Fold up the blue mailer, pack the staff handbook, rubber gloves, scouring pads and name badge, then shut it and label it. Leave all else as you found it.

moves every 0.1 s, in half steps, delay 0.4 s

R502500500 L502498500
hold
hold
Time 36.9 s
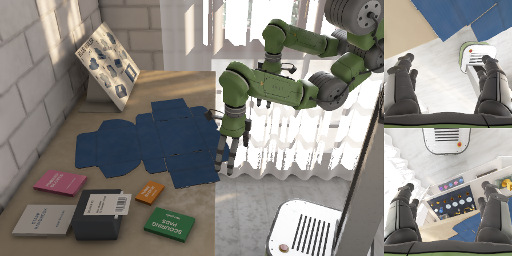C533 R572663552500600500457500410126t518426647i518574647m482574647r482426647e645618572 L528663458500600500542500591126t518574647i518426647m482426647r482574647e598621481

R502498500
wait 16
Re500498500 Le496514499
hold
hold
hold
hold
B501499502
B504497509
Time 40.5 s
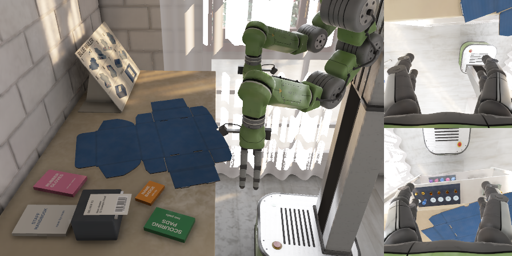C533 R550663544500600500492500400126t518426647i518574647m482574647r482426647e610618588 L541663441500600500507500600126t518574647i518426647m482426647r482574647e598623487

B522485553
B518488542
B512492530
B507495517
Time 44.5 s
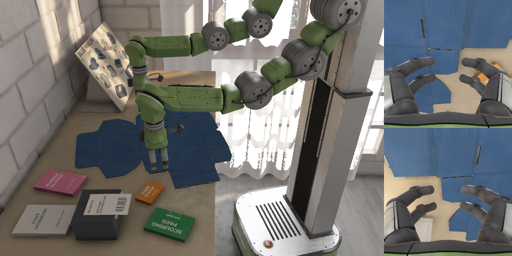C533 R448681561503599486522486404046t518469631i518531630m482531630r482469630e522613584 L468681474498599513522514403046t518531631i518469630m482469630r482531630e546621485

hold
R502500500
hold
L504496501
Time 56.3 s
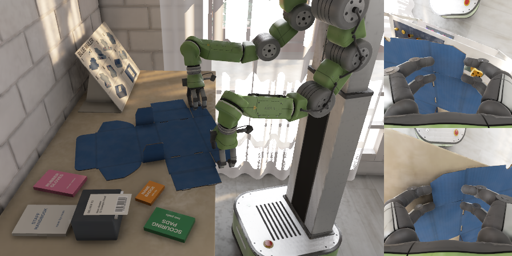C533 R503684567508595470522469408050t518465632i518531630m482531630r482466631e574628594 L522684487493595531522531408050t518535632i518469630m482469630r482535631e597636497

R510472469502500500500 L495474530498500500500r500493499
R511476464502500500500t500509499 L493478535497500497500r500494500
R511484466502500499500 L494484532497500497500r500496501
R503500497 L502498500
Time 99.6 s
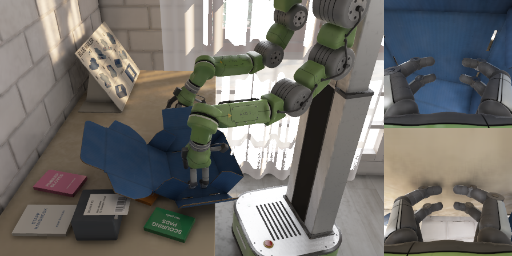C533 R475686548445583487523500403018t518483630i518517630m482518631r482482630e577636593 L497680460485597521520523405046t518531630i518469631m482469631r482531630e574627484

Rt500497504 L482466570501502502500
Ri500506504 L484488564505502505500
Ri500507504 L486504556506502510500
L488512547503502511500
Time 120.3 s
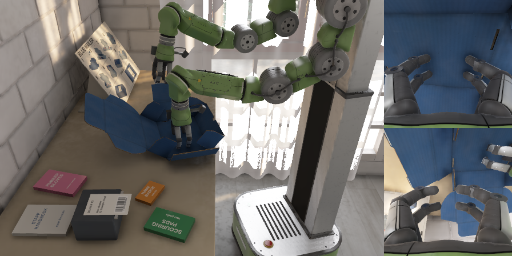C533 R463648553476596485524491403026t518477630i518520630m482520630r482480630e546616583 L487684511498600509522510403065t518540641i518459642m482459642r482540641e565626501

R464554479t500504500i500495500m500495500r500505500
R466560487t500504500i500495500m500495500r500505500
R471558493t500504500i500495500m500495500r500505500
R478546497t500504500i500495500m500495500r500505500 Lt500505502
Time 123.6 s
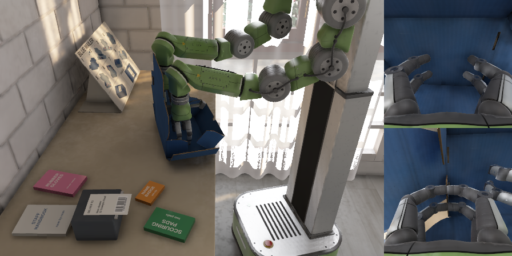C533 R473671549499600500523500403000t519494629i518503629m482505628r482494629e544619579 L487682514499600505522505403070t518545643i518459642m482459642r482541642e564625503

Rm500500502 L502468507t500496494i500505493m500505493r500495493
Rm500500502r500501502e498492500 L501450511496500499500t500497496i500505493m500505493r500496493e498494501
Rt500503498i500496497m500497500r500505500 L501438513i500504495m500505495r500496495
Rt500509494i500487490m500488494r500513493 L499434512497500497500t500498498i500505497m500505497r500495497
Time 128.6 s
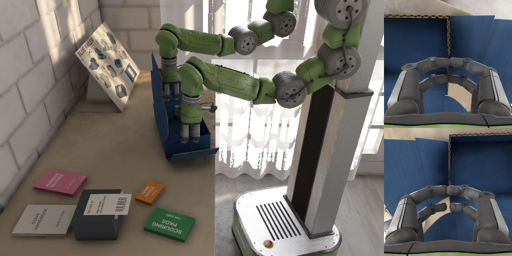C533 R475665551497600499523500403000t519494628i518505628m482506625r482494625e547617581 L493672491489599498522500402000t518509630i518496627m482494628r482506628e574628497

R496420548471498515500t499476503i500528504m500527505r500473506 L506514500498500508500m500501500r500499500
R490434574477498511500t499481503i500524503 L506514500497500505500
R481468600487498501500i500512501m500510501r500490501
R476496618494498492500t500497501i500504500 Lm500501500r500499500
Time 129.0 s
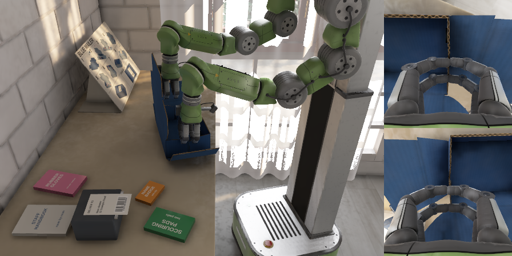C533 R475657553490599489524492403008t519486629i518510628m482512627r482488627e551617585 L493672491486599497522500403000t518509630i518496627m482494629r482506629e576629497

R475504624498500491500
R475520615502500492500t500501499m500499500 L506514500
R476552601504500491500i500499500r500501500
R483582576506500491500t500501499e476506523 Le506508500
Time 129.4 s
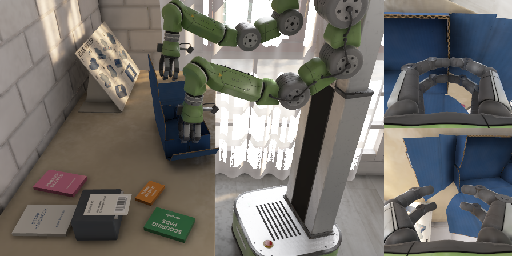C533 R472648570487597477525481405049t518467632i518532631m482532630r482468631e551615593 L492672491483599496522500403000t518509630i518496626m482494629r482507629e577630497

R490602549508500494500
R496614524509502496500t500501500i500499500r500501500
R499624504509502498500
R506600477
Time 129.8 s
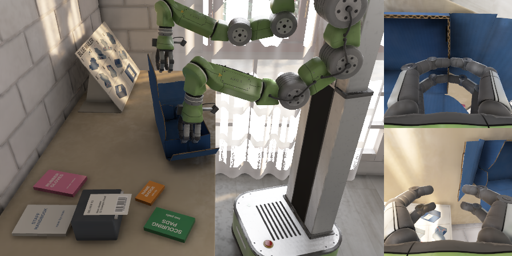C533 R467656593494597477524479405048t518468631i518532631m482532631r482468631e544614599 L492672491483599496522500403000t518509630i518496627m482494629r482507629e577630497

R515552442502500500500
R524514421496500501500
R523492423491500502500 Li500500502
R520484437489500503500 Lm500500501
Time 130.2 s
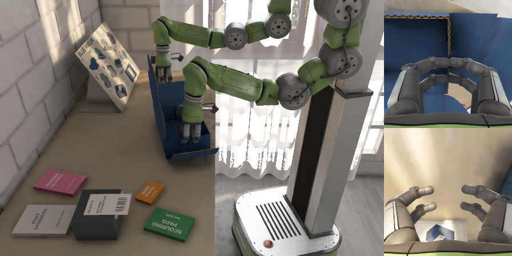C533 R465680598498598482523483404046t518469631i518531631m482531631r482469631e544621599 L492672491483598496522500403000t518509630i518496627m482494629r482507629e577630497

R515476448489500503500 Lm500500501
R513474456493500502500 L506514500500500500500m500500501
R510470459497498503500 Lm500500501
R507476471499498504500 Lm500500501
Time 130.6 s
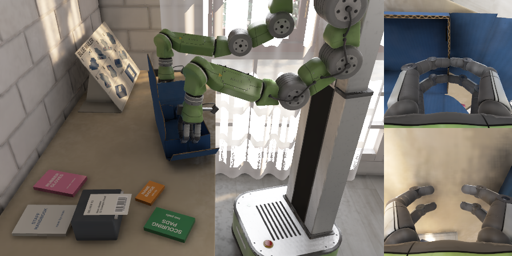C533 R470682582496597477524479405046t518469631i518531631m482531631r482469631e549624595 L492672491483598496522500403000t518509630i518496627m482494629r482507629e577630497

R504486484 Lm500500501
Lm500500501
Lm500500501
Lm500500501
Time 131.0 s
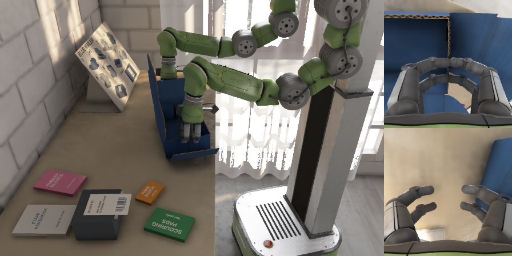C533 R472676574494597474525477406046t518469631i518531631m482531631r482469631e552624594 L492672491483598496523500403000t518509630i518496627m482494629r482507629e578630497

Lm500500501r500500501
R501498496500500502500 Lm500500501r500500501
R504486483499500506500 Lt500500499m500500501r500500501
R508474469498500510500m500499500 Lm500500501r500500501
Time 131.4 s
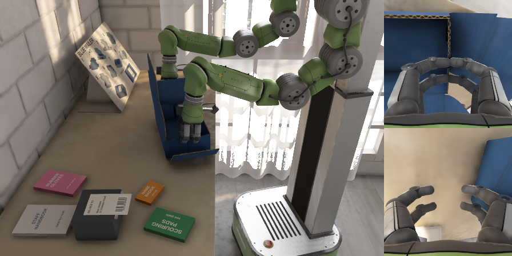C533 R472676573494596474525476406046t518469631i518531631m482531631r482469631e552624593 L492672491483598496523500403000t518509630i518496627m482494629r482507629e578630497

R510464459498500508500 Lt500499500m500500501r500500501
R512462453 Lm500500501r500500501
R514464446 Lm500499500
R513470441m500501500
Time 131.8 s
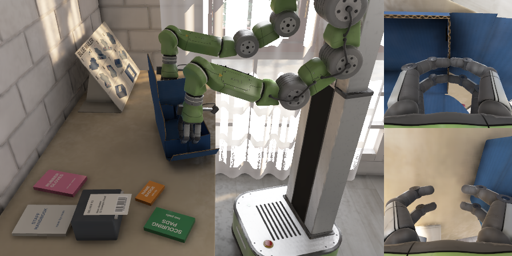C533 R472674571491596473526476406046t518469631i518531631m482531631r482469631e555625593 L492672491483598496523500403000t518510629i518497627m482494629r482507629e578630497

R512484443495500503500
R513498448491500504500 Lm500501500
R511506464493500502500i500506502 Lt500496498i500503500m500506497r500495498
Ri500506502 Lt500489494i500512494m500516491r500486492
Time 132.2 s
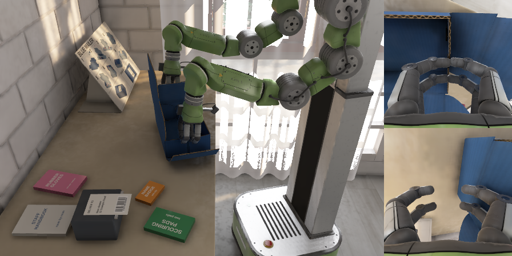C533 R475667561489596473526477406044t518469631i518529630m482530631r482469631e556623590 L492672491483598496523500403000t518510630i518497626m482493628r482506628e578630497

Ri500506502 Lt500483489i500520487m500524483r500478484
R502502499500500500500 Li500521486m500524483r500478484
Ri500506502 Lr500477484
R502504499i500507502 Lt500484489i500522486
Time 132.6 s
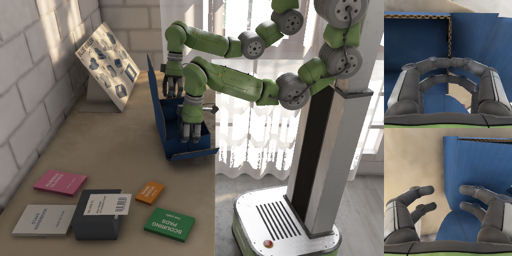C533 R477665553487594469527473408043t518469631i518528630m482531631r482469631e557625589 L492673491483598496523500403000t518509629i518497626m482493628r482505628e577630497

R506510483499500504500 Li500522485m500524483r500476483
R511516464498500508500i500507502 Lt500483488
R513520458499500512500
R509524465498500516500
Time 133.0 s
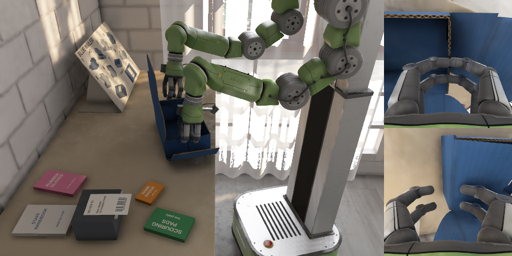C533 R477665552487594468527473408044t518469631i518529630m482531631r482469631e557625589 L492672491483598496523500403000t518508630i518497627m482494629r482505628e577630497

R508530477501502521500i500505502 Lm500525482r500475483
R505532489504504526500
R503526497505504520500i500502502 Lr500475482
R502514499i500500502
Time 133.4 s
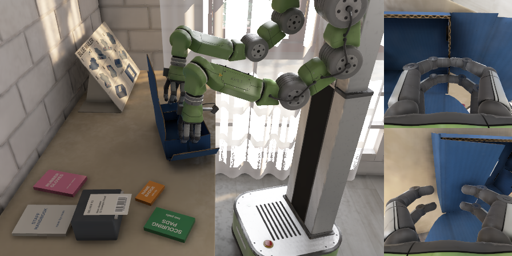C533 R478669545480592467530473408048t518469631i518533631m482531631r482469631e562628589 L492672491483598496523500403000t518508630i518497628m482495629r482505629e577630497

Ri500495500m500498500r500502500
Rt500503499i500490497m500494498r500506498
Ri500490497
hold
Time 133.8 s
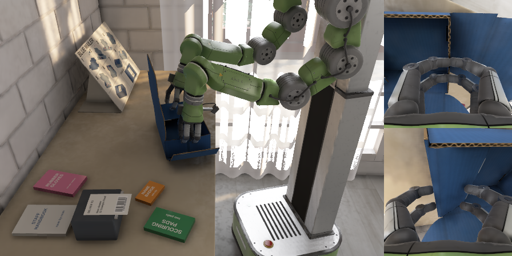C533 R478672544468590469531479407052t518468631i518536632m482531631r482469631e569631590 L492672491483598496523500403000t518508630i518497628m482495630r482505630e577630497

R502516499506504510500t500503500i500495500
R502534499513508522500
R504544499518512527500
R504546499518512527500i500498500m500499500r500504500
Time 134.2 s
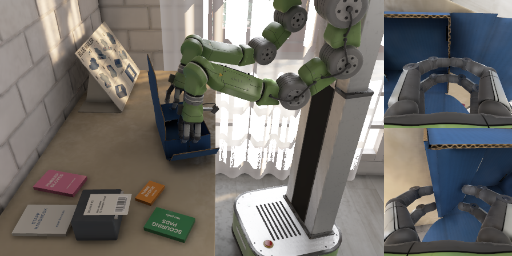C533 R478673544468590470530479407045t518469630i518531630m482526629r482470630e569631590 L492672491483598496523500403000t518508630i518497628m482495630r482505630e577630497

R502538500514510520500t500503499i500497499m500498499r500505499
R502526500509506513500t500506498i500493499m500494499r500509499
R501516502506504508500t500507498i500493499m500493499r500510498
R501512504t500507498i500493499m500494499r500510498
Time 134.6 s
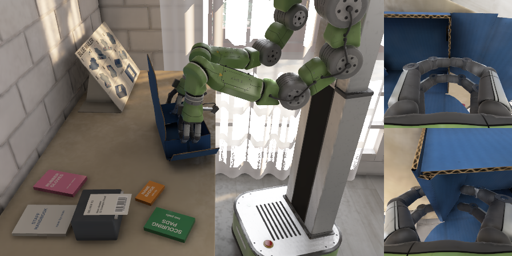C533 R478679545451585482526494404041t518471631i518528630m482525629r482472629e576635593 L492672491483598496523500403000t518508630i518497628m482495630r482505630e577630497

R501508504t500507498i500493498m500494498r500511497
R501504504t500506499i500492498m500495499r500511498
R501502504t500507499i500491497m500494499r500511497
R501500504t500507499i500491497m500494499r500512497
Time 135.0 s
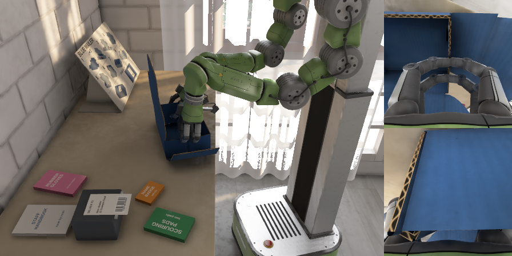C533 R478682546445583487523500403032t518476629i518523629m482519627r482476629e578636593 L492672492483598496523500403000t518508630i518497628m482495630r482505630e577630497

R501500504t500507498i500491497m500493498r500512496
R499498504t500507498i500492498m500492497r500513496
R500496502t500508498i500493499m500491497r500513496
R500496502t500508498i500493499m500490496r500513495
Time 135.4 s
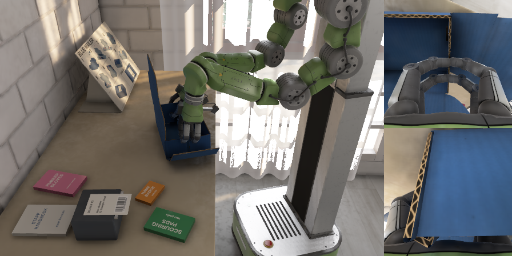C533 R478682548445583487522500403016t518483628i518515627m482512626r482483628e578636594 L492672491483598496523500403000t518508630i518497628m482495630r482505630e577630497

Rt500507498i500490496m500489495r500513495
Rt500507497i500490494m500488493r500513493
Ri500489493m500487492r500514493
Rt500508496i500489492m500486491r500515492
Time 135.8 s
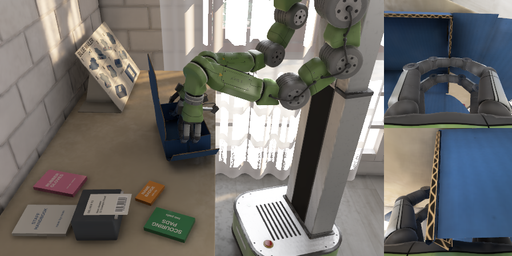C533 R478682549445583487523500403005t518488628i518509627m482509627r482488628e579636594 L492672491483598496523500403000t518508630i518497628m482495630r482505630e577630497

Ri500489493m500487492r500514493 Lt500484490i500519487m500522484r500478484
R499508498t500503498i500495497m500494496r500507497 Lt500493496i500507497m500510494r500491494
R499518498t500499500i500500501m500499500r500501500 L506516500t500501501i500496503m500498501r500503501
R500526498i500501500m500501500r500499500 L506504500501500494500t500506501i500491503m500493501r500508501
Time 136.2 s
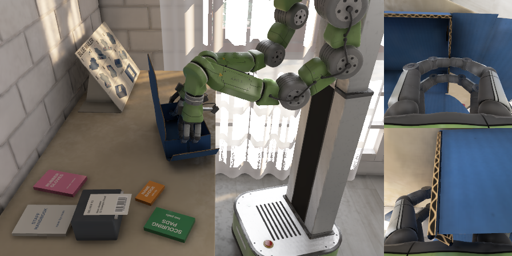C533 R478682549445583487523500403005t518488629i518509627m482509627r482488629e579636594 L492672491483598496523500403000t518508630i518497628m482495630r482505630e577630497

R500534500t500498500i500502500m500502500r500498500 L505486497503500486500t500511500i500484503m500489500r500512501
R502536500t500498500i500503500m500503500r500498500 L501450486508502492500t500514501i500476503m500485500r500518501
R501538502t500497500i500504500m500504500r500498500 L498410468515502506500t500516500i500471501m500483500r500518500
R501538502r500498500 L500400442517502513500t500513500i500484500m500485500r500515500
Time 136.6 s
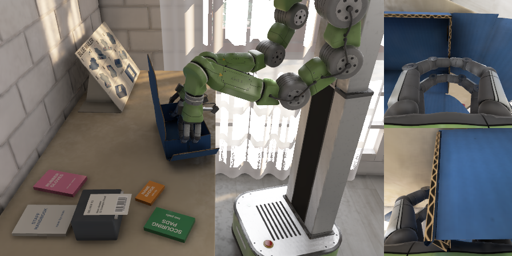C533 R477683548445582487523500403006t518486629i518509627m482509627r482487629e579636594 L493672491485599496522500403000t518510631i518496628m482492631r482507629e577629497

L504416419515502512500t500507499i500494500
L510450395511502505500i500501500
L518482381i500502500
Rt500501500 L523500378501500496500
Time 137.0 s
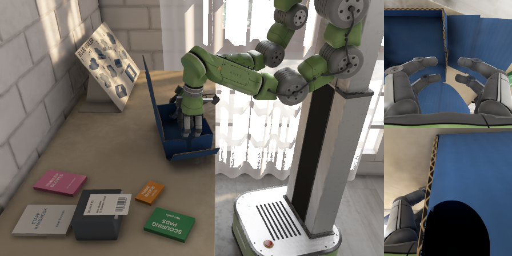C533 R478684548447584487523499403013t518483629i518513627m482513627r482484629e577636593 L494657485484598505521509403045t518529631i518468630m482474631r482527630e574623494

Ri500501501m500501501 L523504378499500496500
L523528386498500493500
L519562400495498488500
Rt500500501 L513592425493498488500
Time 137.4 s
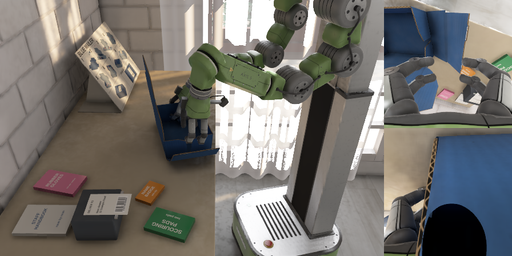C533 R478685548449585487523499403014t518483629i518514627m482514627r482483629e577636593 L499650458482598511520515403046t518531630i518469630m482469631r482531630e573618485

Ri500501500 L505608454492500492500
L502620478489500493500
L499624496489498495500
L493592519
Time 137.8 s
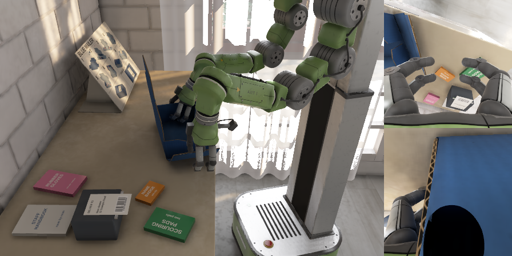C533 R478685548449585487523499403015t518483629i518514628m482514628r482483629e577636593 L503661440488599510521512403046t518531630i518469630m482469631r482531630e570620477

Rt500500499 L489546545498500501500
L483510560505500503500
L482494563512500503500
L484486564517502504500
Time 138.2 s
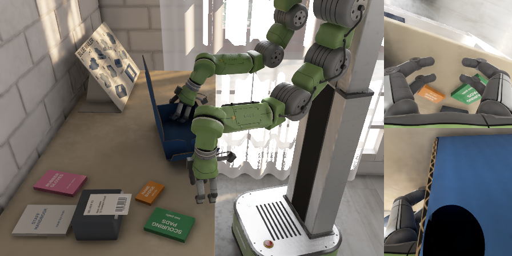C533 R478685548449585487523499403016t518483630i518515628m482514628r482483629e577636593 L503684438492600505522507403046t518531630i518469630m482469631r482531630e571629478

L487484567519502507500
Rt500500501i500501501m500502501 L489478561516502508500
Rt500499501 L489476553513502507500
Rr500500501 L489472545507502506500
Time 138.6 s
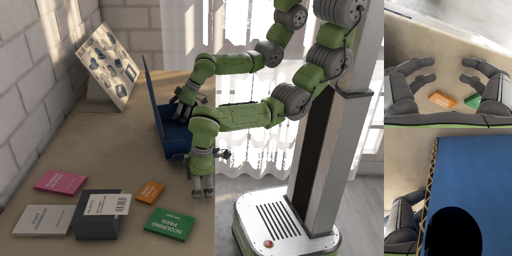C533 R477685548449585487523499403016t518483629i518515628m482514628r482483629e577636593 L500684453489598514521516404046t518531630i518469630m482469631r482531630e572630482

Ri500501501m500501501r500499501 L490470541503500505500
Ri500502502m500502502 L493480529
Ri500502501 L495492513
Rt500500501
